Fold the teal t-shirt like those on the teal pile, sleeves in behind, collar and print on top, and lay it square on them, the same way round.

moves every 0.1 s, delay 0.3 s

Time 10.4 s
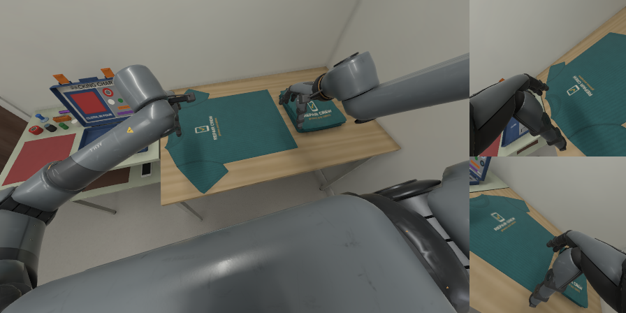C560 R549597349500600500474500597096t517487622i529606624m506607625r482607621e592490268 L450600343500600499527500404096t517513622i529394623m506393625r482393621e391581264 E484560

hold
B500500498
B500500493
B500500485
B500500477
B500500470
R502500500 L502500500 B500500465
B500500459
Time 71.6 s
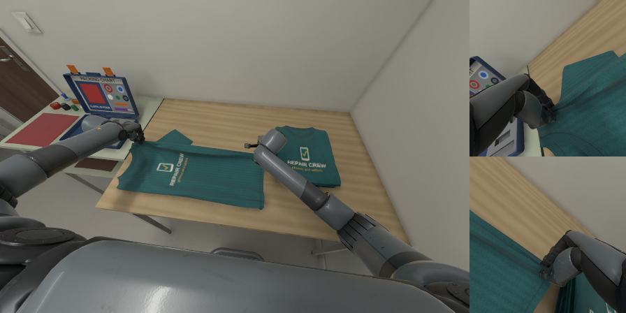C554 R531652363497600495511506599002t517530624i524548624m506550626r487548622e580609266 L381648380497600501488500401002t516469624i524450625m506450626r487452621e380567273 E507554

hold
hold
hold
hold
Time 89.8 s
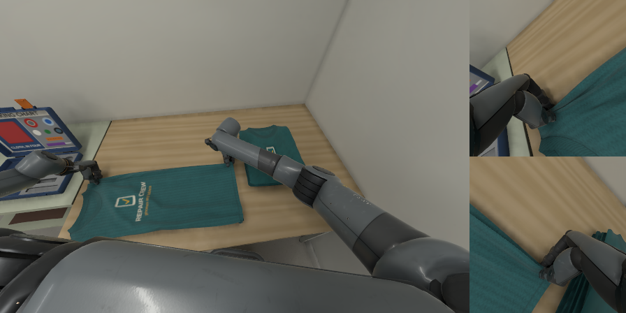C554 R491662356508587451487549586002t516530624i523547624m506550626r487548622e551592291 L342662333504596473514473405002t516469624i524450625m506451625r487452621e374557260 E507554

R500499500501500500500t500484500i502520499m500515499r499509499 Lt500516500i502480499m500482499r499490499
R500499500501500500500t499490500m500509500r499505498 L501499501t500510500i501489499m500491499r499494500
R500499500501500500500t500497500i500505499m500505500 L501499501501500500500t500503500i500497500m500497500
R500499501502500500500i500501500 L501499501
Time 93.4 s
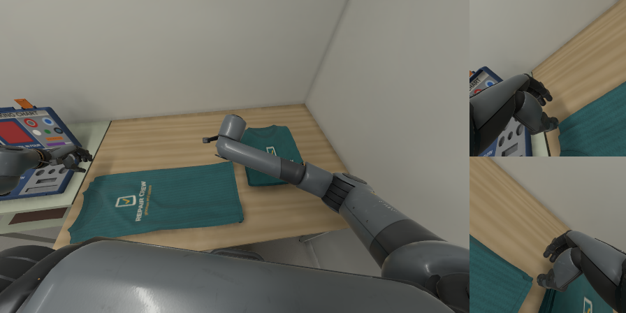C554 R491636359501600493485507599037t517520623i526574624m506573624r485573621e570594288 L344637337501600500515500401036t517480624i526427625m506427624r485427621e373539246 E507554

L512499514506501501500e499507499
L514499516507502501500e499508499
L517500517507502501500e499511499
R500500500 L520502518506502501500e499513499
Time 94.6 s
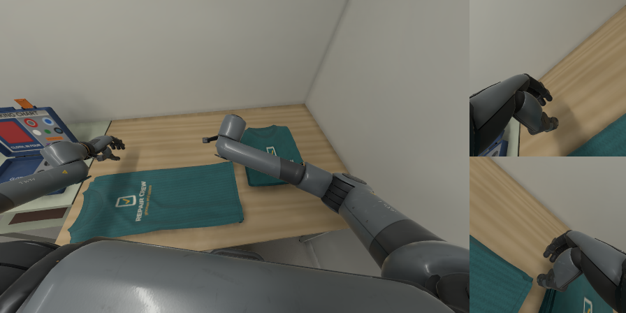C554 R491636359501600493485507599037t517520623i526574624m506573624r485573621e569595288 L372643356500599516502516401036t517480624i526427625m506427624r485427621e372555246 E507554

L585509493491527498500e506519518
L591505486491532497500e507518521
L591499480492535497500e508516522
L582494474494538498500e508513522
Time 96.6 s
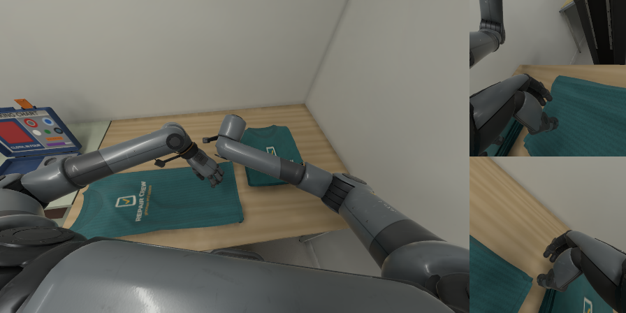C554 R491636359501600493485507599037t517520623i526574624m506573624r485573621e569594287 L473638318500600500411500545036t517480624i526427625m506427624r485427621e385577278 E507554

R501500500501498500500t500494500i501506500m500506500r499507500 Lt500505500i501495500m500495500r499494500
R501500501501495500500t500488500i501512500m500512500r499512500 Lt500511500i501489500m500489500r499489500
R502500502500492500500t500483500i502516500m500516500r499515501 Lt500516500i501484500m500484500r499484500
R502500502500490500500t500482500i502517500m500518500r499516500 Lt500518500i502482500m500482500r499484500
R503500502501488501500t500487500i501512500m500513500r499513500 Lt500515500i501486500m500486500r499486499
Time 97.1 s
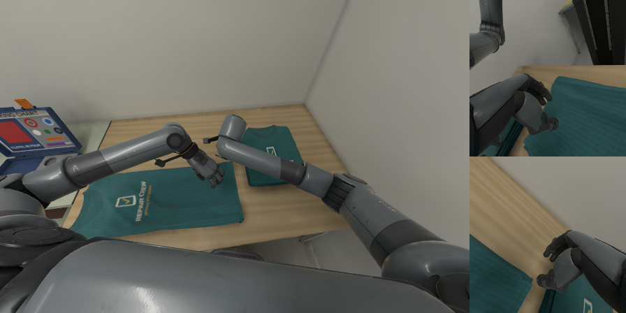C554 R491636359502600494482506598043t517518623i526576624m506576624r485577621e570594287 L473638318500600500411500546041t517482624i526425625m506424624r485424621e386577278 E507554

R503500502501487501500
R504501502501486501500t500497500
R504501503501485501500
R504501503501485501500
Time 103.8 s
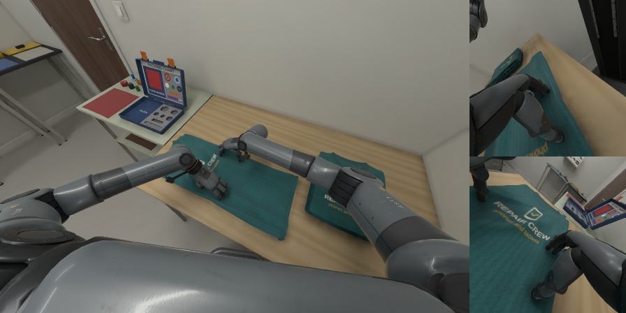C554 R495662365498600501410498543084t517496624i528596624m506597624r483597621e574591289 L473662317503600498409503542084t517504624i528403625m506403625r483403621e390587275 E507554

R500504500 L500504499
R501504500 L500504499
R501504500t500501500 Lt500499500
Ri500501500 Li500500499
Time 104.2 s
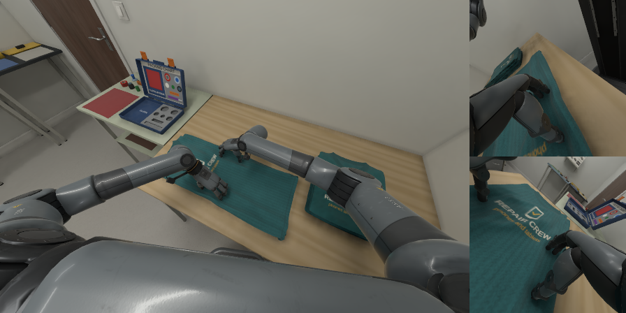C554 R495663365498600501409498542084t517496623i528596624m506597624r483597621e573591290 L474663318503600499409503542084t517504624i528403625m506403625r483403621e390588275 E507554

hold
L500503501
Rt500502500 Lt501498500
R500505500 L499503500
Rt500502501
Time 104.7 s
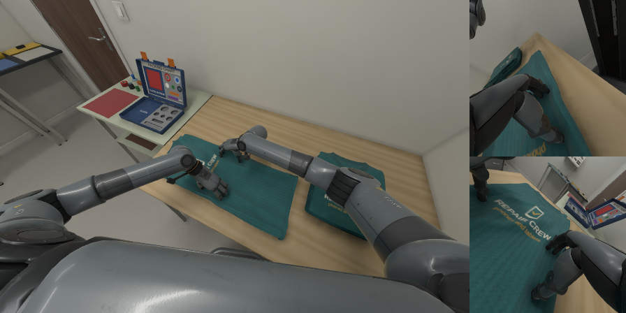C554 R495663365498600501409498542085t517496623i528597624m506597624r483597621e572591290 L474663318503600499409503542085t516505623i528403625m506403625r483403621e390588275 E507554

Ri500500501 Lt500497501
hold
L500503500i500501501
Rt500505500i500497500m500495500r500495500 Lt500493500i499507500m500505500r501506500
R501504500 Lt500494500
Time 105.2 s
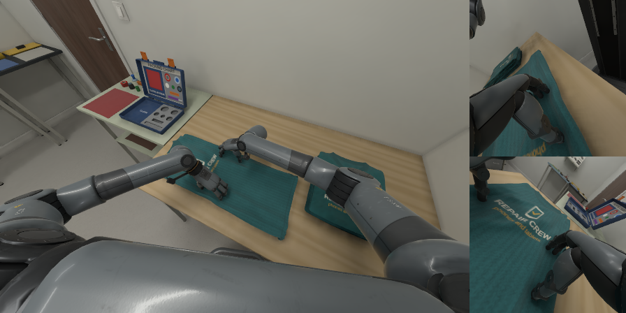C554 R495663365498600501409498542085t517496624i528597625m506597624r483597621e572591290 L474663318503600499409503542085t517505623i528403624m506403624r483403621e390588275 E507554

Rm500495500 Lm500505500r501506500
Rt500506500i500497499m500495500r500495500 Lt501492500i499506500m500505500r501506500
Rt500507500m500495500r500495500 L500504500i499507500m500505500r501506500
R501505500i500496500m500495501r500495500 Lt501492500m500505500r501506500
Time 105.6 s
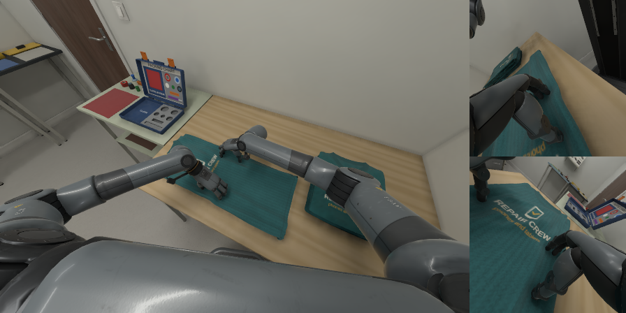C554 R495663365499600501409498542081t517497623i528595625m506594624r483593621e572591290 L474663318503600499409503542078t516503623i528409624m506407624r483408621e390588275 E507554

Rt500508500i499494500m500495500r500495500 Lt500492500i499506500m500505500r500505500
R500504500t500508500i499494500m500495500r500495500 L499503500i499506500m500505500r501505500
Rt500508501m500495500r500495500 Lt500492500i499506500m500505500r500505500
R500505500t501508501i499494500m500495500r500495500 L500504500t501492501i499506500m500505500r500505500
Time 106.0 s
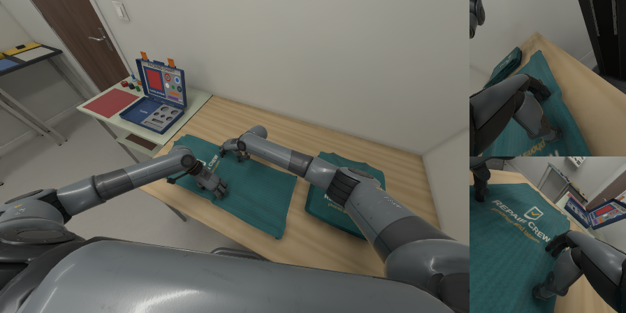C554 R495663365498600501409498542075t517500623i528591625m506590625r484588621e572591290 L474663318502600499409503542068t516498623i527414624m506412624r484415621e390588276 E507554

Ri499494500m500495500r500495500 L500504500t501492501i499505500m500505500r500505500
Ri499494500m500495500r500495500 Li500505500m500505500r500505500
Ri499495500m500495500r500495500 Li500505500m500505500r500505500
R500504500i500495500m500495500r500495500 Lt501494500m500505500r500505500
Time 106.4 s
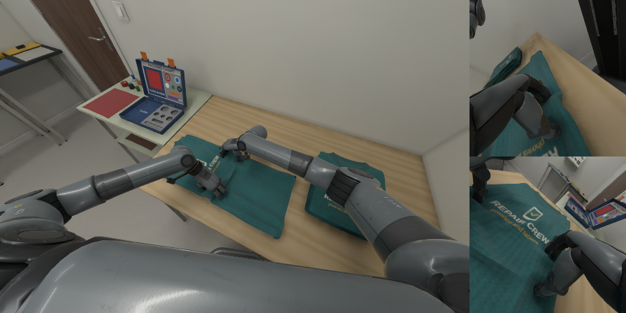C554 R495663365498600501409498542065t516503623i527585624m506584624r484581621e572591290 L474663318503600499409503542059t516494623i527420624m506417624r484421621e390588275 E507554

Ri500495500m500495500r500495500 Li500504500m500505500r500504500
Ri500495500m500495500r500495500 L499503500t501494500i500504500m500505500r500504500
R501505500t500506500i500495500m500495500r500495500 Lt501494500i500504500m500505500r500504500
Ri500495500m500495500r500495500 L500504500t501493500i500504500m500505500r500504500
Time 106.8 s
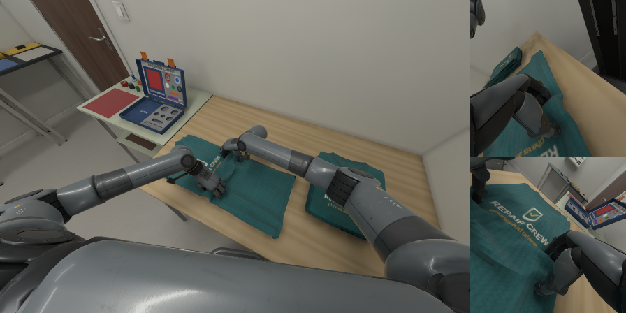C554 R495663365499600501409498542058t516505624i527580625m506579624r485576621e572591290 L474663318503600499409503542051t516492623i526424624m506423624r485426621e390588275 E507554

Ri500495500m500495500r500495500 Li500504500m500505500r500504500
Rt501506500i500495500m500495500r500495500 Lt501493500i500504500m500505500r500504500
R500504500t501507500i500495500m500495500r500495500 Lt501493500i500504500m500505500r500504500
Rt501507500i500495500m500495500r500495500 Li500504500m500505500r500504500
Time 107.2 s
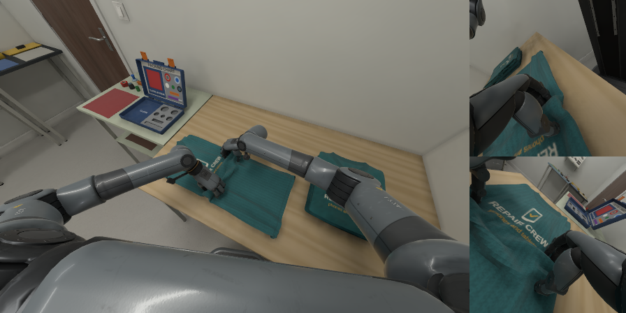C554 R495663365498600501409498542051t516507623i526575625m506574624r485569621e572591290 L474663318503600499409503542044t516489623i526428624m506428625r485431621e390588276 E507554

R500505500t501508500i500495500m500495500r500495500 Lt500493500i500504500m500505500r500504500
Rt500508500i500495500m500495500r500495500 Lt500493500i500504500m500505500r500504500
Rt500508500i500495500m500495500r500495500 L499503500t500493500i500504500m500506500r500504500
Rt500508500i499495500m500495500r500495500 Lt501493500i500504500m500506500r500505500
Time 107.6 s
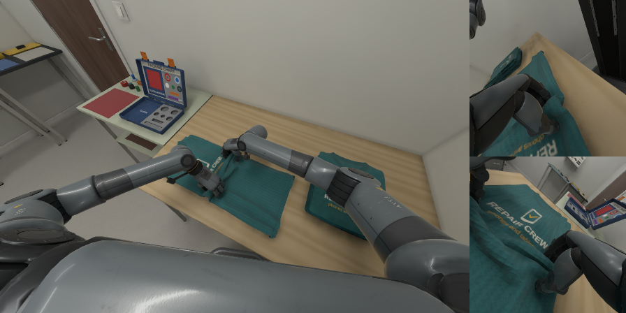C554 R495663365498600501409498542043t516510623i526570625m506568625r486564621e572591290 L474663318503600499409503542035t517485623i525432624m506434625r486435621e390588275 E507554

Rt501508500i499495500m500495500r500494500 L499504501t501493500i500505500m500506499r500505500
R501505500t501508500i499494500m500495500r501494500 Lt501493500i500505500m500506499r500505500
Rt501508500i499494500m500495500r501494500 Lt501492500i499505500m500506500r500505500
Rt500508500i499494500m500495500r501494500 Lt501492500i499506500m500505500r500505500
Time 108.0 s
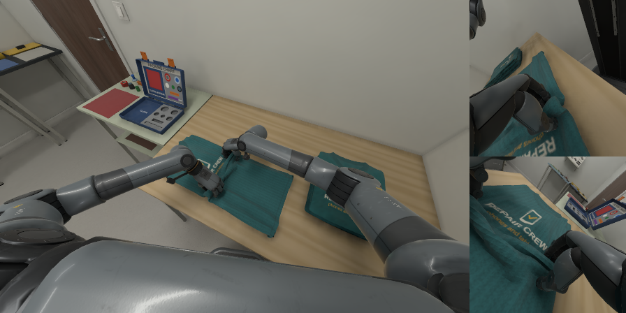C554 R495663365498600501409498542033t516515624i525564625m506563625r486558621e572591290 L474663318503600499409503542026t516480624i525436625m506439625r486440621e390588275 E507554

Rt500509500i499493500m500494500r501494499 Lt501492500i499506500m500506500r500505500
R501505500t500509500i499493500m500494500 Lt501491499i499507499m500506499r500505500
Rt501505499i499492499m500494499 Lt501496499i499508499m500506499r500505500
Ri499492498m500494499 L499504500i499508499m500506499r500504500
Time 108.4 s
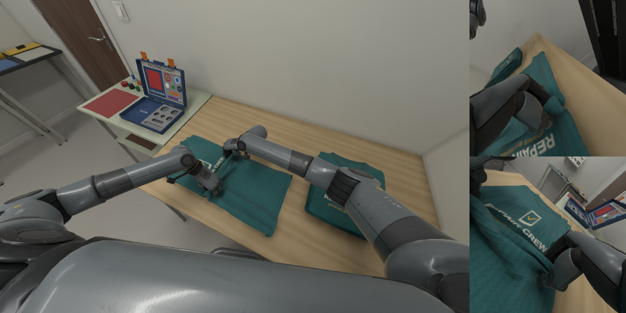C554 R495663365498600501409498542022t516520624i524558625m506557625r487551622e572591290 L474663318503600499409503542016t516475624i525441625m506445625r487446621e390588276 E507554

R501505500t501507499i500495498m500498499
Rt502519496i499491496m500497498 Lt501490498i500505498m500503498
Rt503532491i499486493m500494496 Lt502477494i499511495m500506496
Rt505539486i498481491m500492495 Lt504465487i499517491m500509494
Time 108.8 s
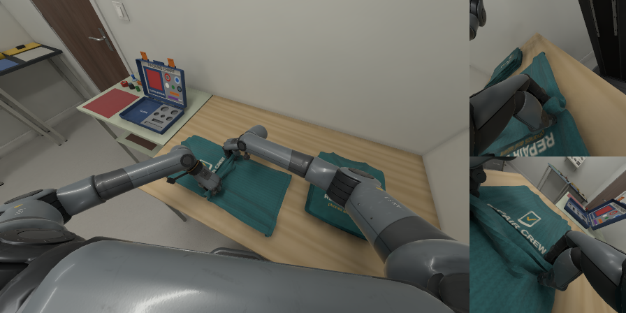C554 R495663365498600501409498542013t516521624i524552625m506551625r487548621e572591290 L474663318503600499409503542009t516474624i524447626m506449626r487451621e390588275 E507554

Lt505464485i498519491m500511494
Rt505536486i498480491m500491495 L499504500t505465485
R500505500i498479490m500490495r500495497
Rt505536485m500489495 Lt505465485i498518491m500513494
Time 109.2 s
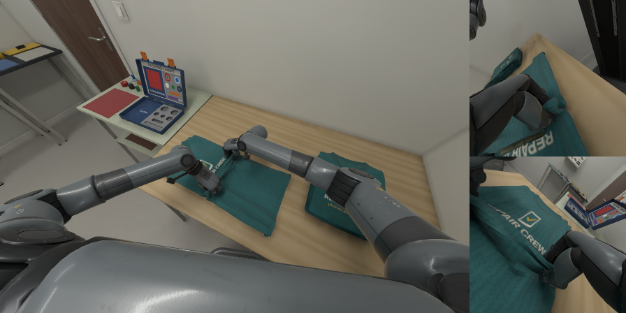C554 R495663365498600501409498542007t516527623i524551625m506551624r487549621e573591290 L474663318503600499409503542004t516470623i524450624m506449625r487451622e390588275 E507554

Rt505537485i498478489 Li498519491
Rm500489495r500496498
Lt505464485
Rt505538485
Lm500513493
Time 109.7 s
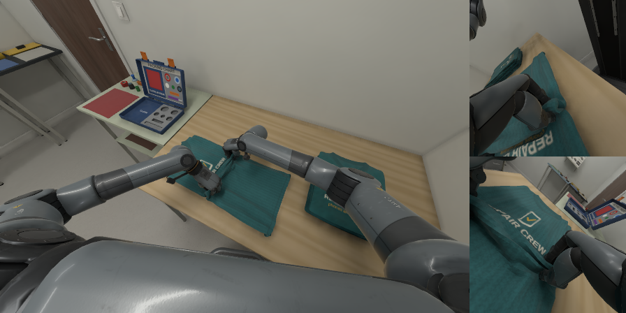C554 R495663365498600501409498542007t516527624i524550625m506550624r487549620e572591290 L474663318503600499409503542003t516470623i524451624m506450625r487451622e390588275 E507554

R501504500m500489494 Li498519490
Lt506463484
R501505500
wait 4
R500502501 L499500500
R500498501 L499497500
R500493500 L499493500
R500489500 L498489500
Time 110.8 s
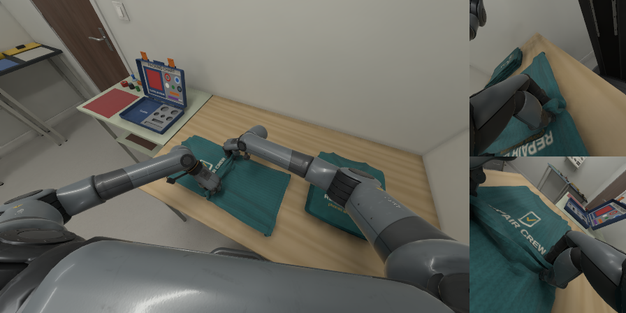C554 R495663365498600501409498542006t516527624i524550625m506550625r487549621e573591290 L474663318503600499409503542003t516469624i524451624m506450626r487451622e390588275 E507554

R500486500 L499486500
R499484501m500488494 L499484500
R499483501 L499483500
R499482501 L499482500
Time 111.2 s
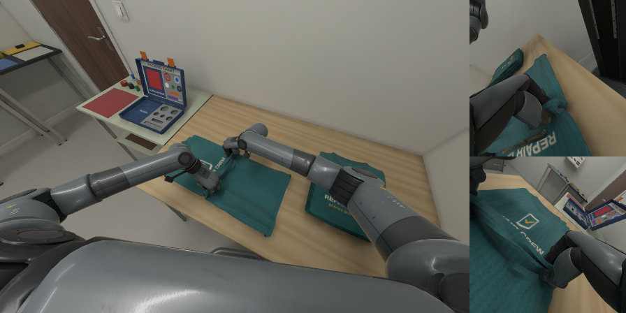C554 R495659364498600501409498542006t516528624i524550625m506550625r487549620e574590289 L473659317503600498409503542003t516469624i524451624m506449626r487451622e389587275 E507554

R499481501 L498481500500501501500
R499480500499500499500 L498481500
R499479500 L499480500
R500479501 L499479500
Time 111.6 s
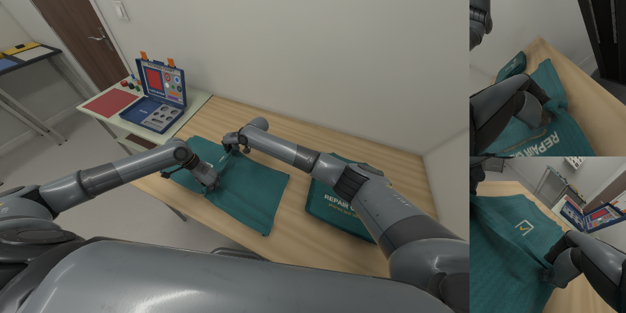C554 R495652365498600501409498542006t516527624i524550625m506550625r487549620e576588290 L473651317503600499409503542003t516469624i524451624m506449626r487451622e387583275 E507554

R499479501 L499478500500500501500
R499479500 L499479500
R499478501 L499479500
R499479501 L498479500
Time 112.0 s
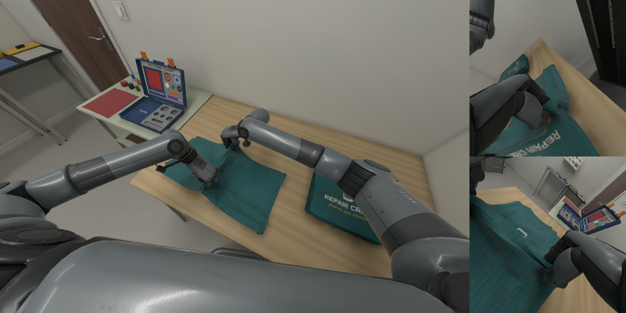C554 R495643365499600500409499542006t516527624i524550625m506550625r487549620e578585292 L472642318502600499410503543003t516469624i524451624m506449626r487451622e385579275 E507554

R499480500 L498479500
R499480500 L498480500500500501500
R499480501500500499500 L499481500
R499481501 L499482500
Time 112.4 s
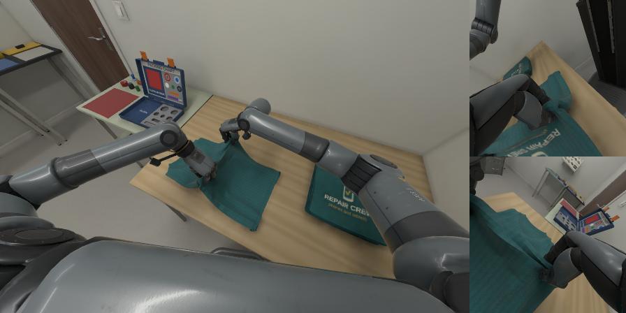C554 R494633366499600500409499542006t516527624i524550625m506550625r487549620e579582293 L472633318502600499410502543003t516469624i524451624m506449626r487451622e384575276 E507554

R499483500e502490504 L499483500
R500484500 L499484500
R500486501 L499486499
R499488500 L499488499
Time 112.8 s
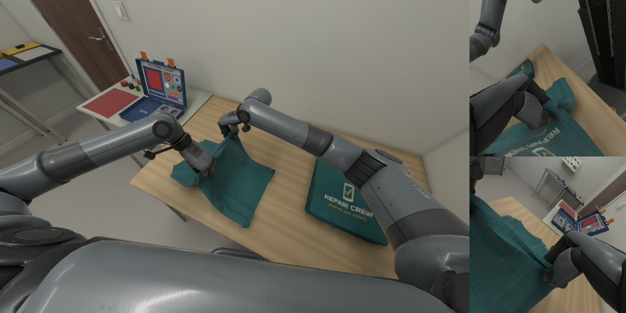C554 R493625366500600500409500542006t516527624i524550625m506550625r487549620e579579295 L471625318501600499409501542003t516469624i524451624m506449626r487451622e382571276 E507554

R499489500 L499490500500500501500
R500491500 L499492500
L500495500
R500499500
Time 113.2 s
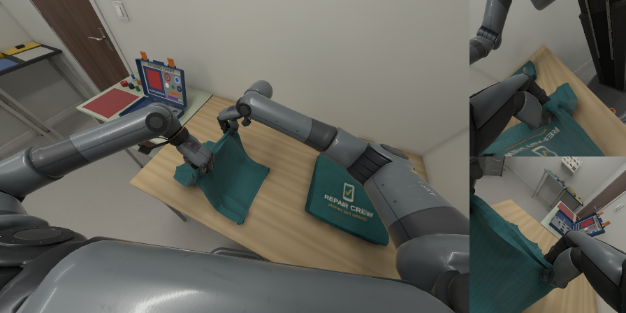C554 R493619366500600500409500542006t516527624i524550625m506550625r487549620e580575296 L470619318500600499410501543003t516469624i524451624m506449626r487451622e382568276 E507554

hold
hold
hold
hold
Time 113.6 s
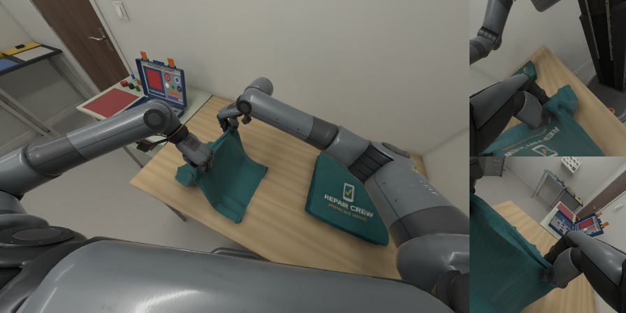C554 R493617366500600500409500542006t516527624i524550625m506550625r487549620e580575296 L470617318500600499409500543003t516469624i524451624m506449626r487451622e381567277 E507554

hold
R500498500 L500498500
R500494500e500493501 L500493500e499491500
R500488500e500487500 L500488500501500500500e499484500
R500483500e500482500 L500484499e499481499
R500479499e500480500 L500479499e500480499
